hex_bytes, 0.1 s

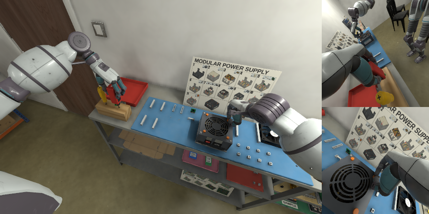R 345 566 414, -1 100 0, 16 0 99, 0, tips 24 44 133, 27 70 135, 9 54 91. L -241 483 523, 0 100 0, -94 0 34, 38, tips 21 -27 153, 30 -85 154, 6 -85 154. Base. Head 14 48. Camera 1517, 0 75 67, 100 0 0

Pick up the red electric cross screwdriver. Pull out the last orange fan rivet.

800800800800800800FFF8008008008008008008008007F3800800800800800800D138027E67F38018117F7800800800800800800800800
